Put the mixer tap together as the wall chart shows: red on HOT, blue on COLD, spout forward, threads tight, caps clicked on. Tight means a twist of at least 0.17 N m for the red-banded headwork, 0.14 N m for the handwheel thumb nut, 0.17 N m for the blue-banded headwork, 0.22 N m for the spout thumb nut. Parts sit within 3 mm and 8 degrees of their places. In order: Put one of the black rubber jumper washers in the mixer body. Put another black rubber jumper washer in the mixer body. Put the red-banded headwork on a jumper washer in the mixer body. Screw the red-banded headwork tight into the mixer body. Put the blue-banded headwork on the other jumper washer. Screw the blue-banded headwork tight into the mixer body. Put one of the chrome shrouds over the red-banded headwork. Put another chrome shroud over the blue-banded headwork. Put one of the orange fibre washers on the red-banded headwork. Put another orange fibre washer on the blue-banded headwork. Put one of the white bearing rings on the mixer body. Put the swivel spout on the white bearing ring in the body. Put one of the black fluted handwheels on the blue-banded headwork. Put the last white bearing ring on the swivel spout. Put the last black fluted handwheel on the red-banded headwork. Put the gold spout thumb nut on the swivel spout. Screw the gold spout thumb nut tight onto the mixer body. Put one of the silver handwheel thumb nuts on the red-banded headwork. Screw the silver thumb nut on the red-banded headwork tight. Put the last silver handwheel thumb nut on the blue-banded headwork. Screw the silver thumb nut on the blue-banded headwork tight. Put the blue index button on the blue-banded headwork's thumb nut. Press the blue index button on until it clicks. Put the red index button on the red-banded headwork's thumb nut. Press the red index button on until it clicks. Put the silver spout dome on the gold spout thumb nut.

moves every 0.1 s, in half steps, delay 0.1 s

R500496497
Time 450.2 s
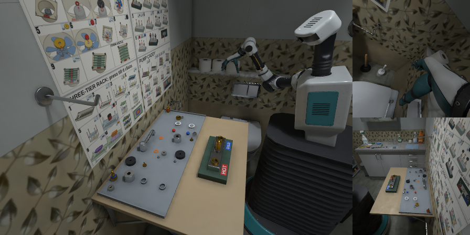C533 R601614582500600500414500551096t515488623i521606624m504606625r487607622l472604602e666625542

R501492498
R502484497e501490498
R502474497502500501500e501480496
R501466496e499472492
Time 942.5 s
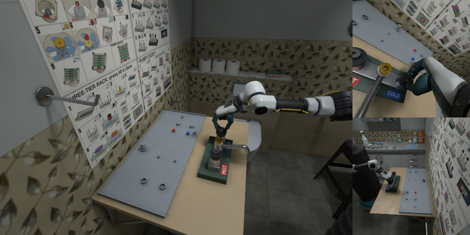C533 R553627417500600499415501553016t514531624i524562625m506561625r491540559l479539553e652586387

R497496498501610498500
R497496498501612498500
R497496498501610498500m500493497r500502499l500501499
R497494498501610498500
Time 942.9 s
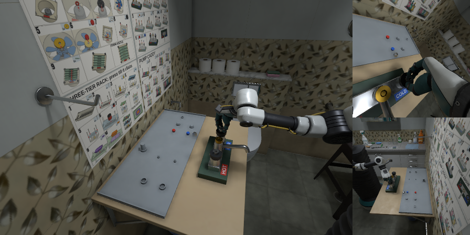C533 R553627417499600499478501597016t514531624i524562625m506561624r490541557l479540552e634594369

R498494499501610498500
R498494499501610498500
R498494499501602498500
R498494499500594497500
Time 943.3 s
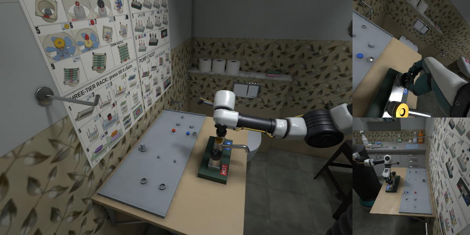C533 R553627417499600500546501589016t513531624i524562625m506561624r490542556l478541551e612586362

R500494500500566497500t507520493r500501499l500501500
R501494498501530498500
hold
R501494498500500500500
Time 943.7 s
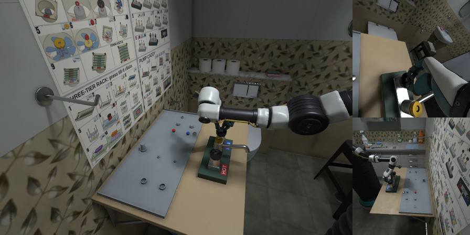C533 R552627417500600500587500549016t513531624i524562625m506562625r490543556l478542551e599575363

hold
Rt505518494
R500494500500498500500t502508498i499495499m500497499
R500494500500496500500t500499500i500501500m500501500
R500494500500488500500t500497500i500503500m500503500
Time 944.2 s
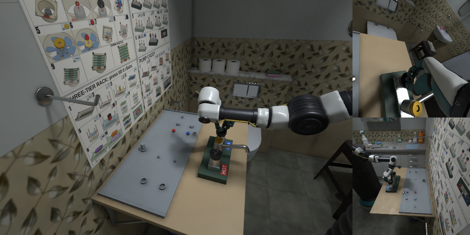C533 R552627417500600500587500549016t514531624i524562625m506561625r490543556l478542551e599575363

R500494500500478500500t500497500i500504500m500504500
R501496498500458500500i500503500
R502496497500436500500
R504496495500414500500r500500501
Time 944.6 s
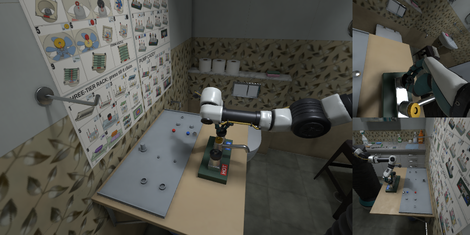C533 R552627418500600500577500563024t513527624i524566625m506565625r490543556l478542551e603579362

R504496498500400500500t501499500m500501500r500499502l500500503
R504496498500394500500r500498506l501498505
R501496498500392500500m501501500r500499504l501497506
R501496498500390500500r500499503l501497503
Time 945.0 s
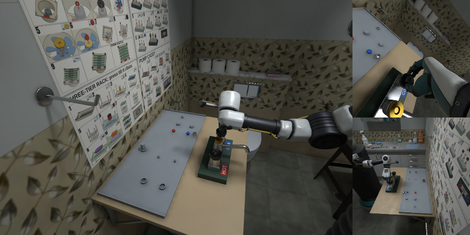C533 R552627417500600500518500598025t514527624i524567625m506566625r490542558l478542553e622592364

R501496498500390500500r500500502l500499503
R501496498499390502500
R500496497499392502500r500500502
R500496497499396502500r500500502l501500502
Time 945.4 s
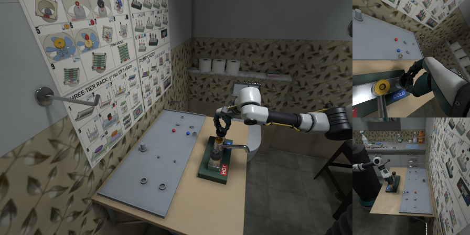C533 R552627417501600501441500581025t514526624i524567625m507567625r490541562l478539558e644592377

R500496497499404502500r500500502
R500496500497412500500r500500502
R500496500497420500500
R500496503497424500500r500499501
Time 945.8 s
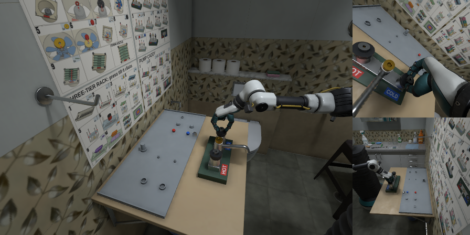C533 R552627417501600501402501521025t514526624i524567625m507567625r490541564l479539559e654580393

R500496503497426500500r500499501
R499496502497424500500i500501500
R500496500498422499500
R500496500500420500500
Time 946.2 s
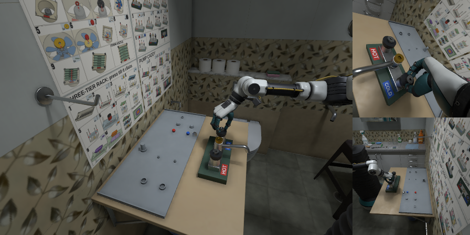C533 R552627417500600501406501465026t514527624i524567625m507567625r490540566l479539560e648573398

R498496499500414500500
R498494496497422500500
R500494493498452499500
hold
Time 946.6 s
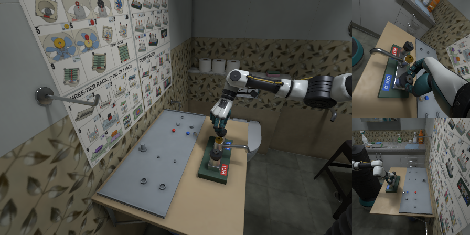C533 R552627417500600500442500419026t514527624i524568625m507567625r490540566l479539560e628571393

hold
hold
hold
R501496498500502500500t501501500i500498500m500499500
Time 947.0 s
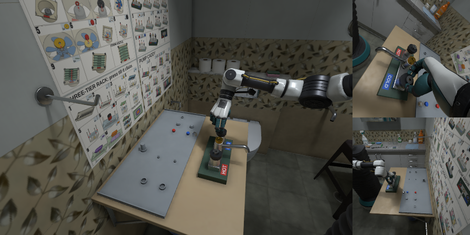C533 R552627417500600500448500415026t514526624i524568625m507567625r490540566l479539560e625571393

R501496498500506500500t501504500i500495500m500496500
R501496498500514500500
R502496497502528501500i500495500m500496500
R504496498502550501500t500499500i500499500m500501500
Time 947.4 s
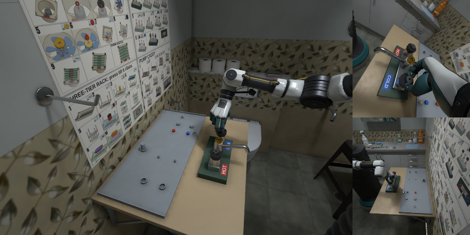C533 R552627417501600500444500417021t515528624i524564625m507564625r490540566l479539560e627571393

R504496498500568500500t501506499i499497499m500498500r500500499l500500499
R503496500500578500500t501513496i498494498m499495498r500500497l500500497
R501496498500578503500t502520493i498489496m499491496
R501496496500578503500t502518494r500500497
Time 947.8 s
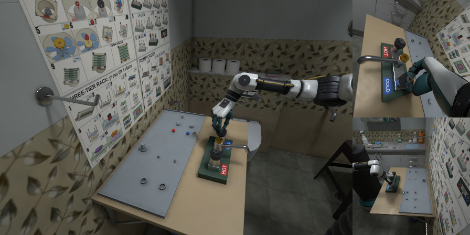C533 R552627417501600500417501444019t515529624i524563626m507563625r490540565l479539559e643573397

R499496494499578502500t502515496i499491497m500494498r500500497l501501497
R498496496499578502500t502513496
R500496497500582500500t504517495i498491497m500493497r500500497
R500496497500588500500t504518494i498490497r500500497l500500498
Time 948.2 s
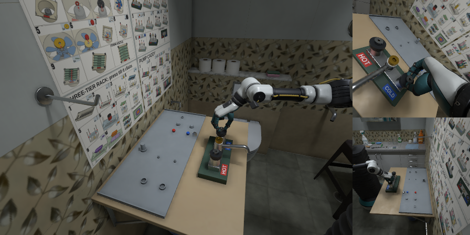C533 R553627417500600500400500506016t514531624i524562625m506562625r490540561l479540555e654576396

R498496496501594498500t504519494i498489497m500491497l500500498
R497496498501602498500r500501498l500500498
R498496499503608500500
R500496497501610498500
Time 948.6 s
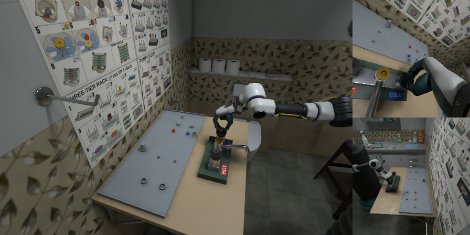C533 R553627417500600499420500560016t514531624i524562625m506561625r491540558l479540553e649589382

R500496497501612498500t503520493r499501499l500501499
R497496498501610498500
R498496499500612497500
R498496499500610497500t504521493r500501499l500501499
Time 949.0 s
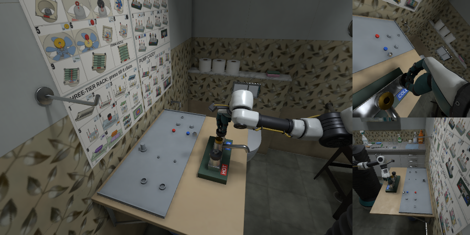C533 R552627417499600500498500600016t514530624i524562625m506561625r490541557l479541552e629593366

R500496497500608497500
R500496497500602497500
R500496497498596499500
R500494497500566500500
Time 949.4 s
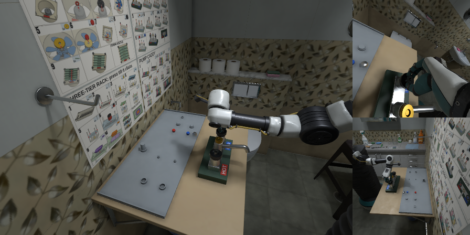C533 R552627417500600500569500573016t513530624i523561625m506561625r490542556l478542551e607583362

R500494497498528499500
R501494498498508499500t507521493m499492496r500501500
hold
hold
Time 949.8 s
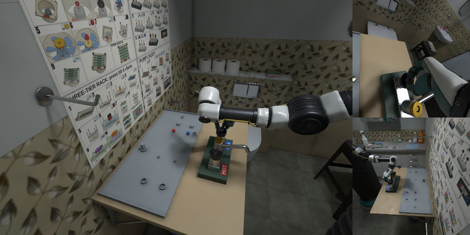C533 R552627417500600500587500549016t512530624i524561625m506561625r490542556l478542551e599575363

R500494497498496499500t506519494i499491497m500493497
R500494497498494499500t503509498i499496499m500497499
R501494498500486500500t500499500i500501500m500501500
R501494498500472500500t499497500i500502500m500503500
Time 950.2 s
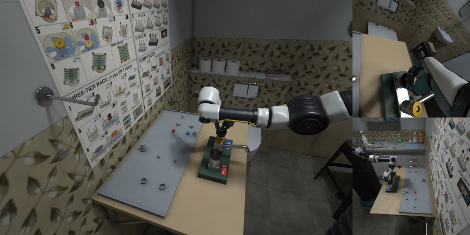C533 R552627417500600500586500550016t513530624i524562625m506561625r490543556l478542551e599575363

R501496498498450499500t500496500i500503500m500504500
R501498496498428499500i500503500
R502498494500410500500
R504496495500398500500t501500500i500502500m500501500r500499502l500499501
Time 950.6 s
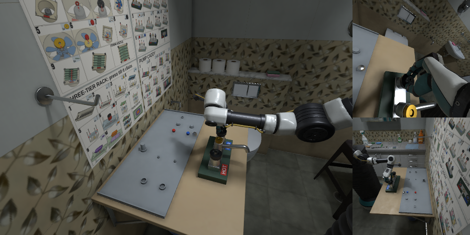C533 R552627418500600500570500572023t513527624i524564626m505565625r490543556l478542551e608584362

R504496498500392500500r500498502l500498502
R503496500500392500500r500498504l501497503
R501496498500390500500t501500500m501501500r500499504l501499505
R500496497500390500500
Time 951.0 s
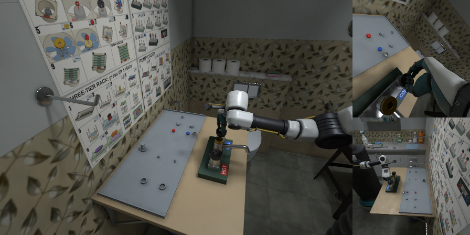C533 R552627417500600500492500600025t514526624i524567626m505566625r490541558l478540553e630594366

R501496496499390502500l500500503
R501496496497392500500r500500502l500500502
R501496498497398500500l500500502
R500496500497408500500r500500502
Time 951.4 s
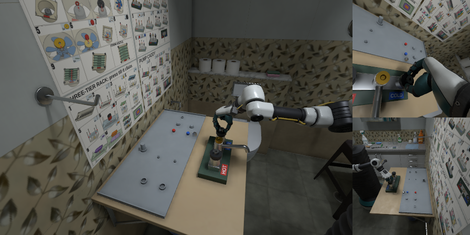C533 R552627417501600501422500562026t515526624i524567626m506567625r490541562l479539557e649588383

R500496500499414502500r500500502l500500502
R498496499499420502500
R500498500497424500500r500500502
R499496502496426499500
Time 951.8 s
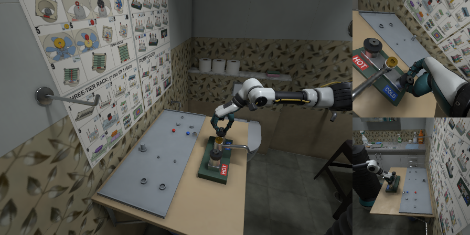C533 R552627417500600502400500502026t515526624i523567626m506567625r490541564l478539559e654577396

R500496503498424499500r500499501
R500494500500422500500
R501496498498416499500
R500496497498412499500
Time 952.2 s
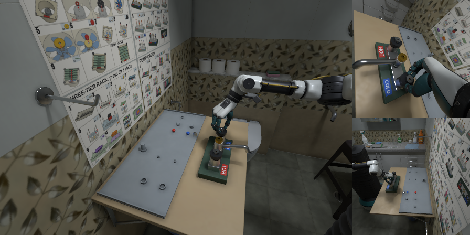C533 R552627418500600501414501448026t515526624i523567626m506567625r490540566l478539559e643573397

R499494494497428500500
R500494493500464500500
hold
R506496499
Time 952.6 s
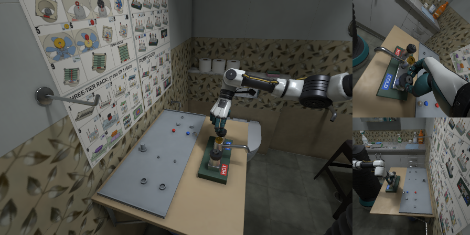C533 R552627417500600500448500415026t515526624i524567626m506567625r490540566l478539559e626571393

hold
Rt500504500i500494499m500496500
R500496497500502500500i500494499
R500496497500510500500i500495500m500496500
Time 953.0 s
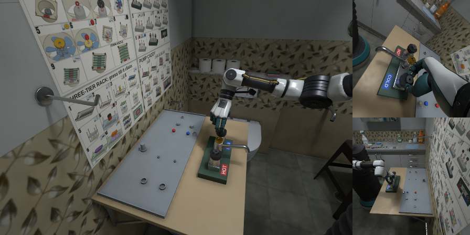C533 R552627417500600500448500415026t515526624i524567626m506567625r490540566l478539559e626571393

R502496497500520500500t501500500i500501500m500501500
R504496498500538500500t501508498i499498499m500498499r500500499l501500499
R503496500500560500500t502516495i499494497m499494497r500500497l501500497
R503496500500574500500t502520493i498490497m499491496
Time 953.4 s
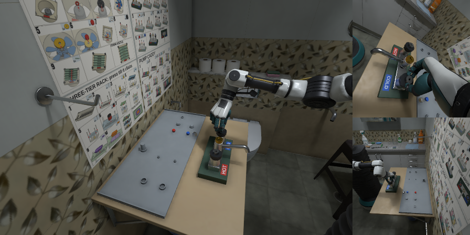C533 R552627417500600500435501424020t515528624i524563625m506564625r490540566l479539559e632572394

R502496497502578501500t502515496i499491498m500494498r500500497
R501496496500578503500t501511497m500496499r500500497l501500498
R501496496499578502500l501500498
R500496497499578502500t503514496i498491497m500494498r500500497l500500498
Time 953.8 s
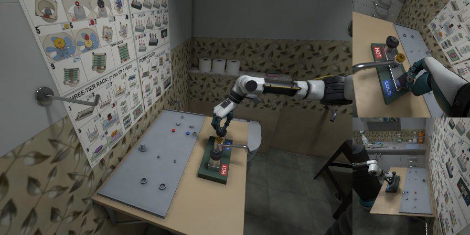C533 R552627417500600501405501470016t514531623i524563625m506562624r490540562l479539556e649573398

R500496497500578500500t504517495i498490497m500493497r500500497l500500498
R500496497500586500500t504518494i498489496m500493497l500500498
R500496497500592500500r500501498l500501498
R500496497501598498500l500501498
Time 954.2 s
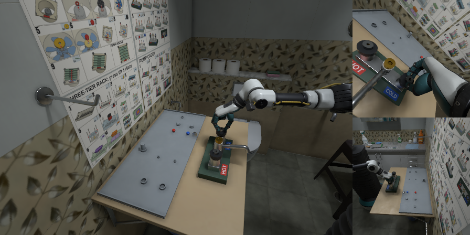C533 R552627417500600499404500528016t514531624i524562625m506561624r491540559l479539554e654580392

R498496499501606498500
R498496499501610498500r499501499l500501499
R500496497501610498500
R500496497501612498500
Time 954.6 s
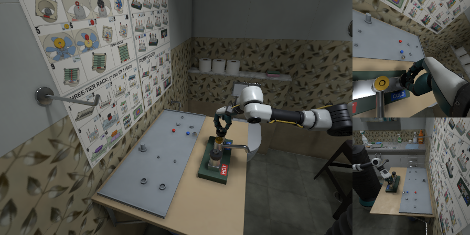C533 R552627417499600499441500581016t514531624i524562625m506561624r491541558l479540552e643593375

R498496499500612497500t504518494r500501499l500501499
R498496499500610497500
R500494497500610497500
R500494497500604497500t506519494i498491497r500501499
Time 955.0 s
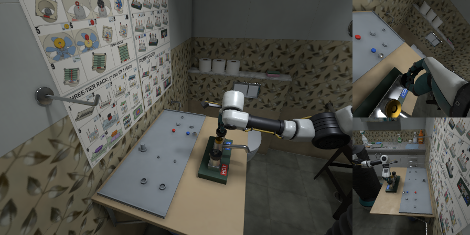C533 R552627417499600500528501596016t513530624i524561625m506561624r490542556l478542551e620591363

R500494497500600497500
R500494497500582497500
R501494498498548499500
R502494497
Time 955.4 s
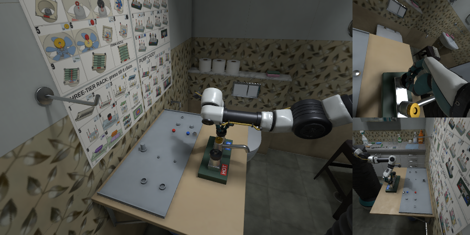C533 R552627417500600501584500555016t513531624i524561625m506561624r490543556l478542551e601577362

hold
hold
R501494498498498499500t504512496i498493498m500495498
R501494498498494499500t501503500i500498500m500499500
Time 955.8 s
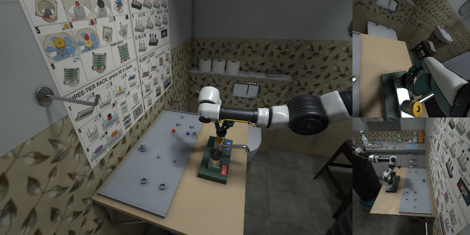C533 R552627417499600500587500549016t513531624i524562625m506561624r490543556l478542551e599575363

R501494498500486500500t500498500i500502500m500502500
R500494497500474500500t500497500i500503500m500504500
R501496496498450499500
R501496496498428499500i500502500
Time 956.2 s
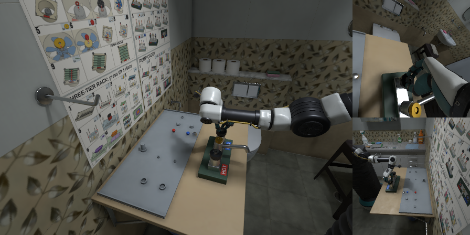C533 R552627418499600501582500558021t513528624i524563625m506564625r490543556l478542551e602578362

R504498495500408500500
R504496495500398500500i500501500r500499502l500499501
R505496496501392498500
R503496500500390500500t501500500i500501500m500501500r500498503
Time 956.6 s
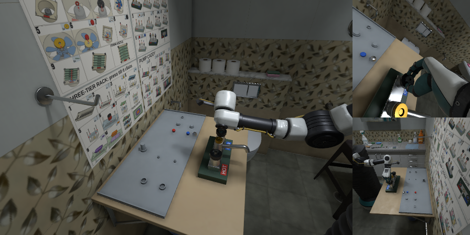C533 R552627417500600500532500595023t513527624i524565625m506565624r490542556l478542551e618590363

R501498498500390500500t501499500i500501500r500498503l501498505
R500496497500392500500r500498503
R501496498499392502500r500500502
R501498498499394502500r500500502
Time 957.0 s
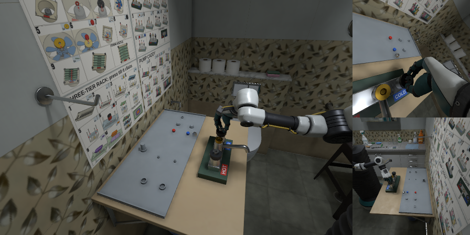C533 R552627417501600501453500588025t514527624i524566625m506566624r490540560l479539555e640593373

R501498496497400500500t501500501m500501501r500500502l500500502
R500496497497404500500i500501500r500500502
R500496500497412500500r500500502
R500496500497420500500r500500502l500500502
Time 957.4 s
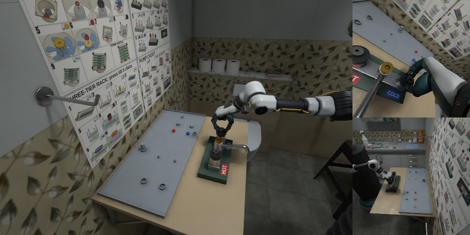C533 R552627417501600501405500532026t515526624i524567625m506567625r490540562l478539557e653582390

R500496500497424500500r500500502
R500496503497426500500r500500502
R500496503497424500500
R500496500498424499500
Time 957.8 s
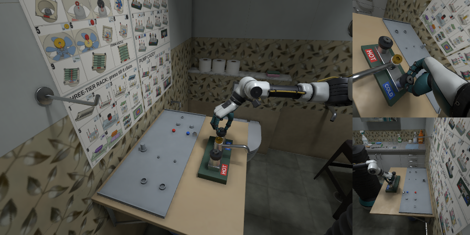C533 R552627417500600501403501474026t515526625i524567625m506567625r490540565l478539559e650574398

R498496499500418500500r500501501
R500496497500412500500
R501494496498428499500
R500494493498464499500
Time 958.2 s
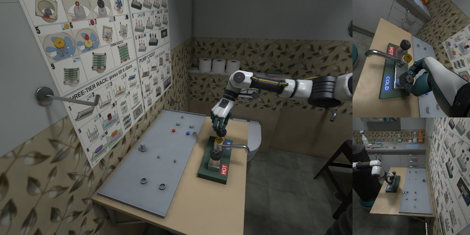C533 R552627418500600501435501424026t515526625i524567625m506567625r490540566l478539559e632572395

hold
hold
R504496498500500500500
hold
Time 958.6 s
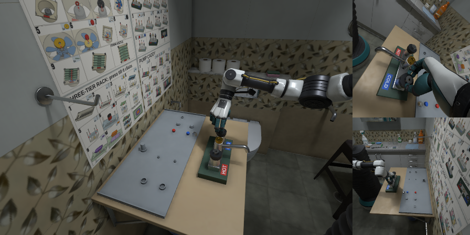C533 R552627417500600500448500415026t515526625i524567625m506567625r490541566l478539559e626571393

R501496498
hold
hold
R502496497500502500500t500506500i500496500m500495500
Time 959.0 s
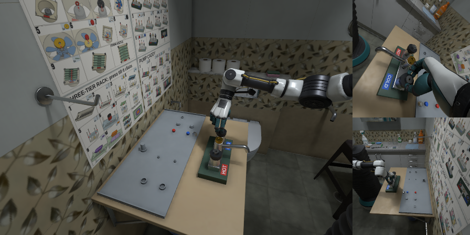C533 R552627417500600500448500415026t515526625i524567625m506567625r490541566l478539559e625571393

R502496497500506500500
R502496497500514500500t500503500i500496500m501495500
R502496497500526500500t500500499i500496500m501495500
R502496497502550501500i500496500m500497500
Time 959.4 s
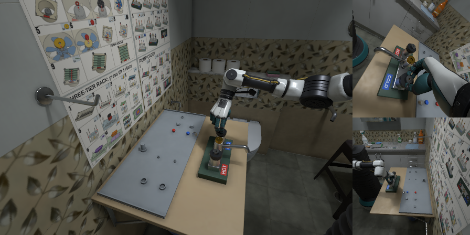C533 R552627417500600500443500418020t515529625i524564625m506563626r490541566l478539559e627571393

R504496498502570501500t501504499i499500500m500499499
R504496498500578500500t502515497i499497499m499496498r500500499l501500499
R503498500500578500500t503523493i498493497m499491495r500500497l501500497
R501498498500576500500t503527491i498487496m499487494
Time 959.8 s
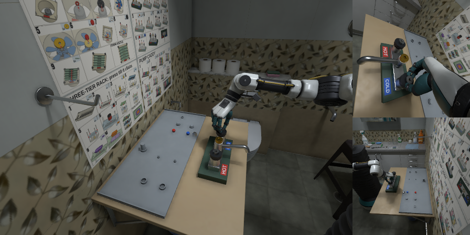C533 R552627417501600500413501451018t515530624i524563626m506563626r490541566l478539559e644573397

R500496497500576503500t503525491i498487495r500500497
R498496496500576503500m500487494r500500497l501500498
R498496496502580501500l501501498
R498496496500586500500r499500497l500501498
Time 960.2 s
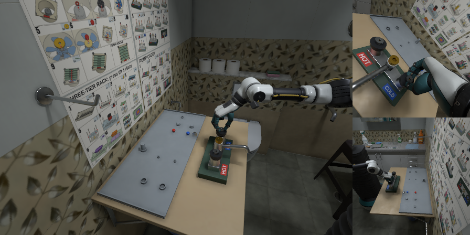C533 R553627417500600500400500505015t515532624i524562625m506561625r491540562l479539556e654576396

R500496497500594500500r499500497l500500498
R498496499500604500500
R498496499500610500500r500501497l500500498
R498496499501612498500
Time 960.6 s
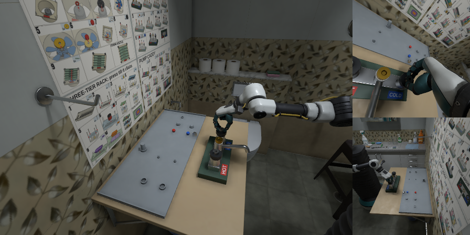C533 R553627417500600500426500567015t515532624i525562625m506561625r490540559l479540553e649589382

R498496499501610498500
R498496499501578498500r500501499l500501499
R500496497501534498500
Rt511525491i498491497r500501499l500501499
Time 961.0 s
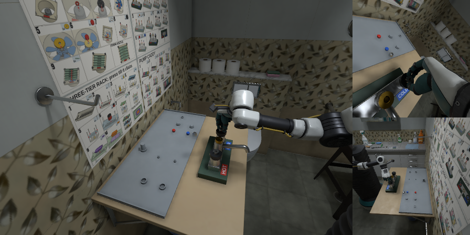C533 R552627417499600500489500599014t509532624i524560624m506562625r490541557l479540552e631594367

hold
R501494498498502499500t513525491r500501499l500501499
R501496498498524499500
R501496498500550500500t513525490i497490496
